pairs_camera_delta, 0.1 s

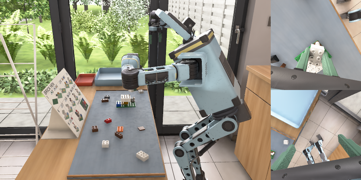R 164 -398 1941, 0 93 36, 70 -26 66, 110. L -16 -12 1618, 1 93 37, 66 27 -70, 31. Base. Camera 1446, 0 -93 -36

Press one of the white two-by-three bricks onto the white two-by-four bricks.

R: position x=+0 y=+0 z=+0 | L: position x=-28 y=+8 z=-19 rotation rx=+0.2 ry=+13.9 rz=+5.6 grip=-9 | base forward=+0 left=+0 turn_left=+0.0
